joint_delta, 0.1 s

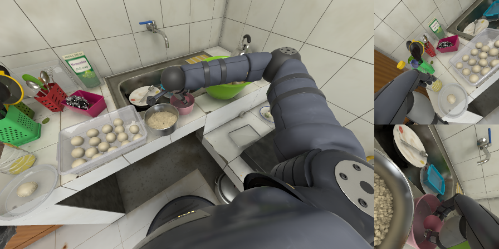R joints 95 40 -97 116 49 -99 66, 536 -206 252, -1 -46 -89, 100 -3 1, 27, tips 21 26 125, 21 67 126, 4 67 126, -10 37 59, -21 38 54. L joints 21 80 35 136 97 -110 43, 322 352 423, 0 0 -100, -100 0 0, 96, tips 15 12 123, 21 -106 124, 4 -106 125, -13 -107 122, -28 -104 102. Torso joints 513. Head -24 52. Camera 119 -30 638, 56 -25 -79, -41 -91 0

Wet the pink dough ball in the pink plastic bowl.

R501487458496485506516498t500501500i500499500m500500500r500500500l500500500 L505517498491511508501500 T493 E501500
